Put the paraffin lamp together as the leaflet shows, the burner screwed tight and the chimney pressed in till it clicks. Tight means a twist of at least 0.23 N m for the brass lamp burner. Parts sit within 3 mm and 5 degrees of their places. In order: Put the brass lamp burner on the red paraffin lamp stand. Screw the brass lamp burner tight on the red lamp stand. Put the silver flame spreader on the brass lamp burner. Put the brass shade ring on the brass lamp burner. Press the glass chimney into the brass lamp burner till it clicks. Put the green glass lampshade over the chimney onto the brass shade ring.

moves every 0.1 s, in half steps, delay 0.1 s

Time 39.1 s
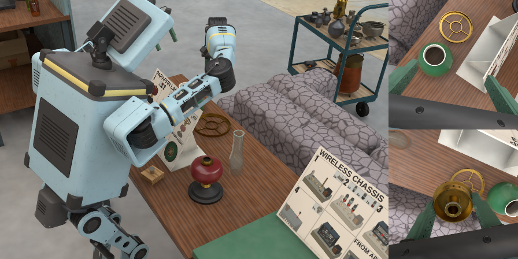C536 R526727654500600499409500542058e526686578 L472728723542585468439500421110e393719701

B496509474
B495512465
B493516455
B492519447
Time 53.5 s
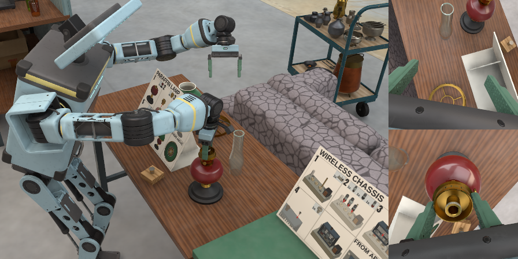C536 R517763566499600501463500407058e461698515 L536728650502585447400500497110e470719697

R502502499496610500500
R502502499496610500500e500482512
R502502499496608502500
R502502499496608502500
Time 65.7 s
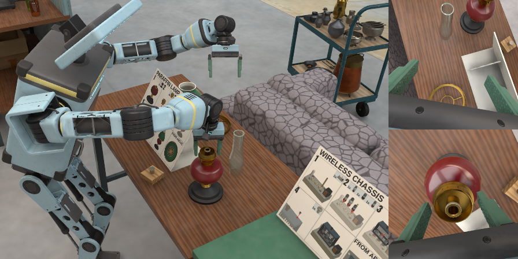C536 R518763566500600500400500491079e460694516 L536728650502585447400500497110e470719697

R500476500500498500500
R496456500500492500500
R476458502496470497500
R455474504490444494500
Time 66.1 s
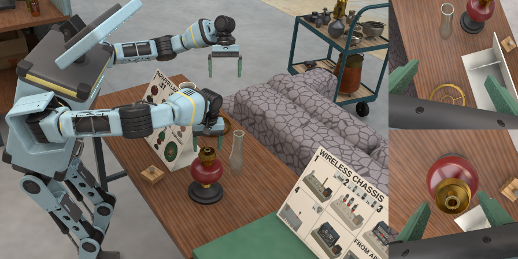C536 R517757566501600500401501485079e460692516 L536728650502585447400500497110e470719697

R446492505489430492500
R444506506489426492500
R443514508489426492500
R444514510491426491500
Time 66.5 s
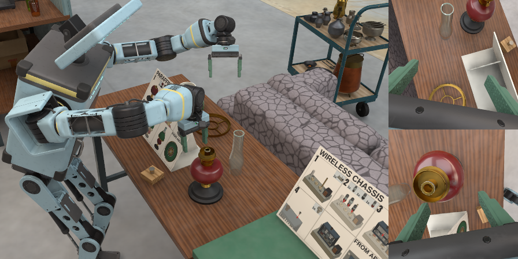C536 R506756567508599493418503443079e456687510 L536728650502585447400500497110e470719697

R445514507493426490500e486490474
R444514510494426489500e484490470
R444514510496428489500e484494470
R445516512498428488500e484498470
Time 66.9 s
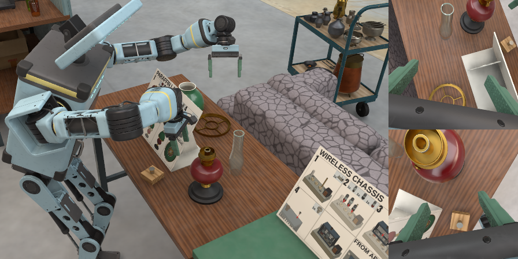C536 R492760569521598496470502405079e453685504 L536728650502585447400500497110e470719697

R446516514498426488500
R446522514500426488500
R450528513502426487500
R452532512505426488500e484524463
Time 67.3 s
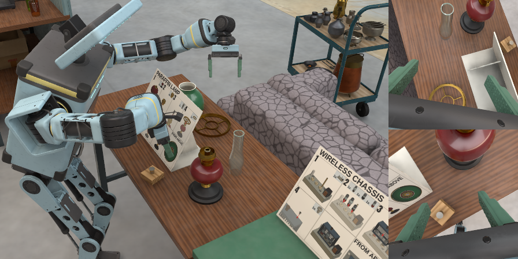C536 R481763572529595507520501402079e450686497 L536728650502585447400500497110e470719697

R455538513508426489500e483530461
R456544515510426490500e484536463
R455548513511426492500e484538463
R455546513511428492500e486534471
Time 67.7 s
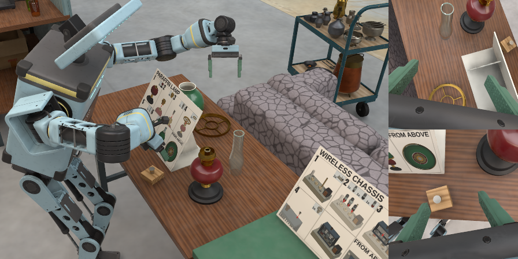C536 R470773575526591531575501434079e447693489 L536729650502585447400500497110e470719697

R456558515512430493500e495534482
R461568517511436494500
R476570518507458496500
R490562515504482498500
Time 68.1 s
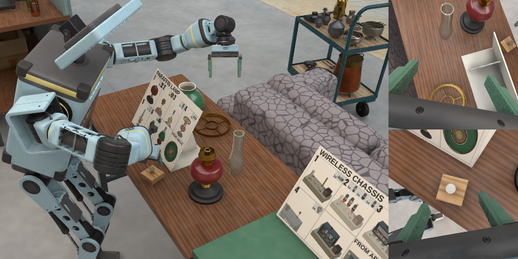C536 R461786579511587548597500477079e446701485 L536728650502585447400500497110e470719697

R498538508
R499512503500498500500
hold
hold
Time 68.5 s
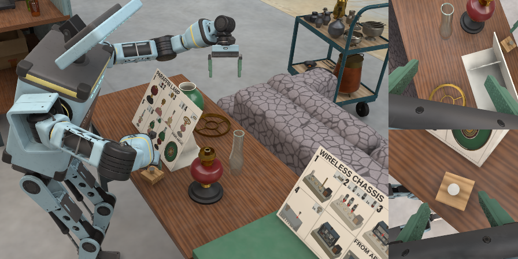C536 R460793580509587549598500483079e448707487 L536728650502585447400500497110e470719697

R506516511500502500466
R507532521500504500500
R505542527e521536530
R506540528501502502500
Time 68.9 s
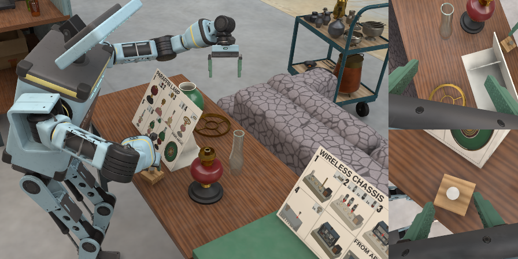C536 R461797583510587549598500481064e450711489 L536728650502585447400500497110e470719697

R504534523
R503526514
R501514506
hold
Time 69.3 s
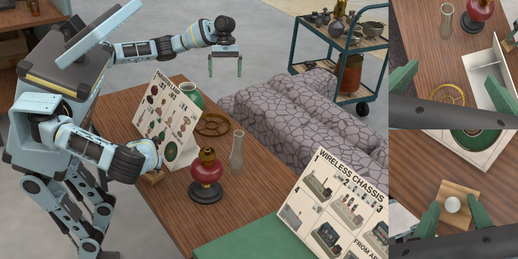C536 R462805588509587549598501481045e453718495 L536728650502585447400500497110e470719697

hold
R500500500499500498464
hold
hold
hold
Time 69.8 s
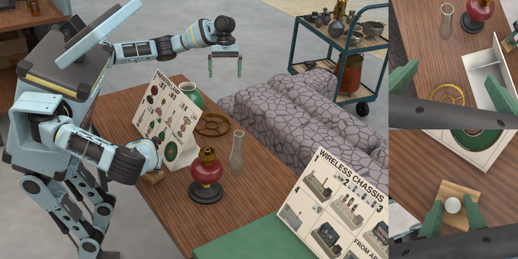C536 R462805588510587549598500480027e453719495 L536728650502585447400500497110e470719697

hold
hold
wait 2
R500476500
R502448499
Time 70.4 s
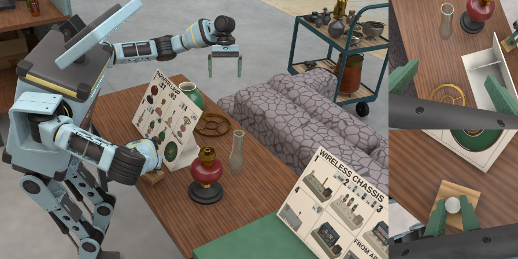C536 R462804588510587549598500480022e453719495 L536728650502585447400500497110e470719697

R506424499500502500500e497434495
R511410496501504502500e493420495
R525404491499508503500e485418490
R540406485498514501500e480428488
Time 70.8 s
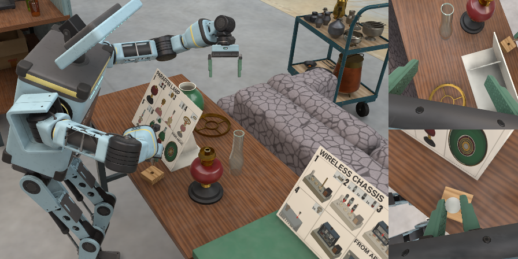C536 R464787587511587549598500478022e452706493 L536728650502585447400500497110e470719697

R554410482500518500500e476436486
R563416477500522500500
R572424474500524500500
R580432472500524500500
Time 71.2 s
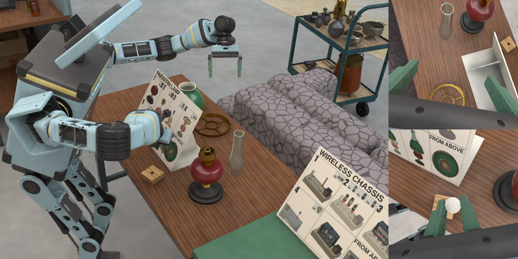C536 R477767583518587547593500464022e447691489 L536728650502585447400500497110e470719697

R584440470500522500500
R589444467499522498500e494480501
R593450465499524498500e500482509
R594456467500524500500e506490515
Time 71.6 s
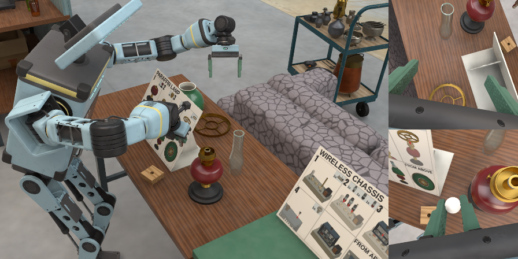C536 R496753576526587543585500448022e444687488 L536728650502585447400500497110e470719697

R594462467500524500500
R587472468499522498500
R566496475499516498500
R542516484499510498500
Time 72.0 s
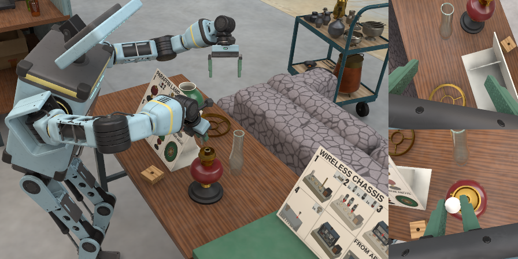C536 R515746569532587538575501434022e446686491 L536728650502585447400500497110e470719697

R519518492
R505506497
hold
hold
hold
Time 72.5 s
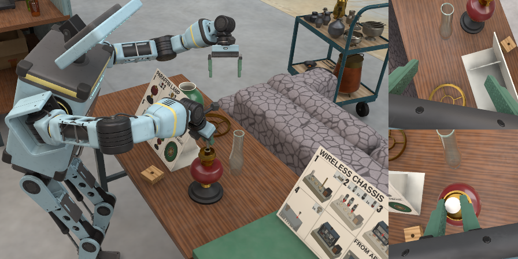C536 R519749567534587537573500432022e448688493 L536728650502585447400500497110e470719697

R499502498
R496504497
R496508497
R497512499
R498512501
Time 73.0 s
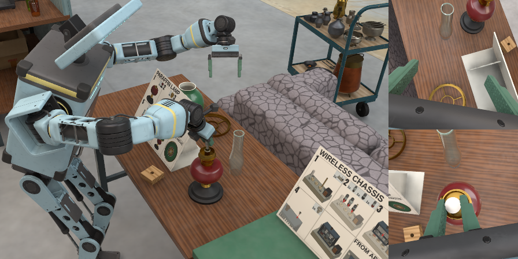C536 R518750567534587537573500432022e448688492 L536728650502585447400500497110e470719697

R500512500
R500512500
R500512500
R500510500
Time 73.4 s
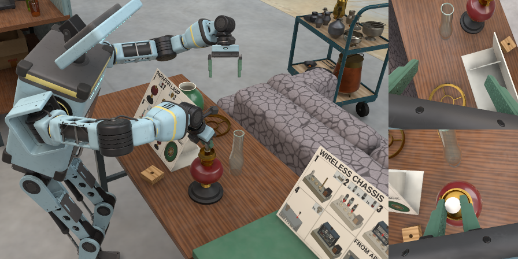C536 R518753567534587537573500432022e448689492 L536728650502585447400500497110e470719697

R500510500
R500510500
R500508500
R500506500
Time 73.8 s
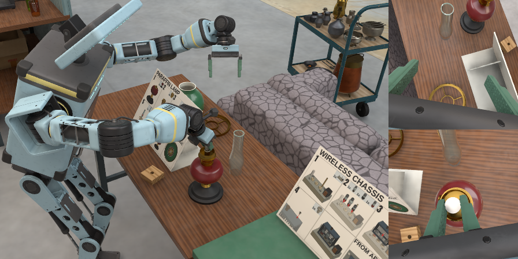C536 R518755567534587537573500432022e448690492 L536728650502585447400500497110e470719697

R500504500
R500506500
R500508500
R500510500
hold
R500500500
hold
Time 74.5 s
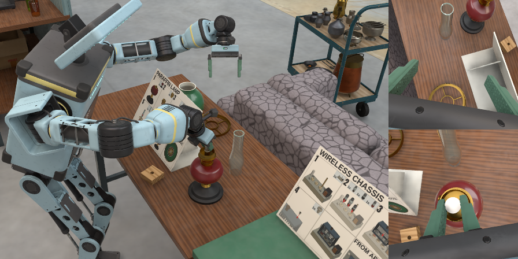C536 R518755567534586537573500432022e448691492 L535728650502585447400500497110e470719697

hold
hold
hold
hold
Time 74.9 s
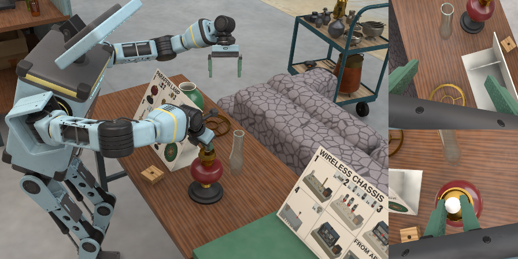C536 R518755567534587536573500432022e448690492 L536728650502585447400500497110e470719697

hold
Le495486512
Le491474521
Le491470521
Le492472518
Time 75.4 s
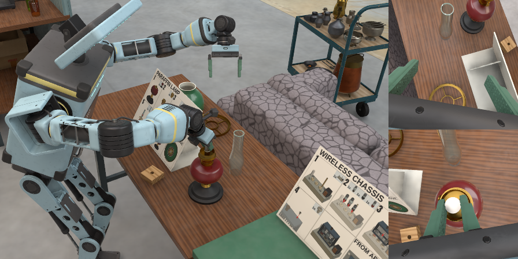C536 R518755567534587537573500432022e448690492 L536728650502585447400500497110e469716699

Le492470518
Le492470515
Le493470513
Le492468511
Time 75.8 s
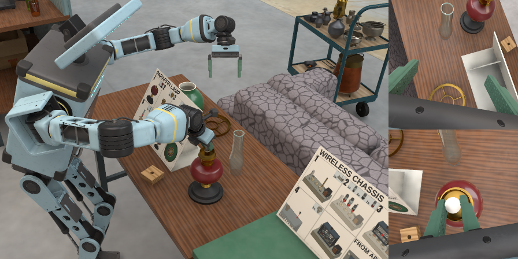C536 R518755567534587537573500432022e448690492 L536728650502585447400500497110e467710703

L500500500e491470509
Le493470508
R500502500 Le492470507
Le493468504
